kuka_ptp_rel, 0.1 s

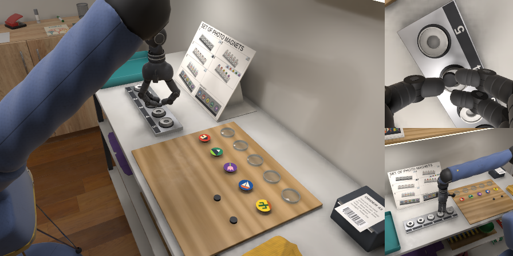R joints 131 10 -113 104 -66 36 33, 671 95 75, 0 0 -100, -86 50 0, 9, tips 0 -17 158, 15 17 160, -15 13 159. Torso joints 372. Base. Camera 338 -868 672, 36 74 -57, 90 -44 0

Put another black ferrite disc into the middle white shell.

PTP_REL {A1 -0.40, A2 -2.16, A3 0.36, A4 -1.87, A5 0.12, A6 0.32, A7 0.57}
GRIP(0.0)
SET_torso({t1 1.5})
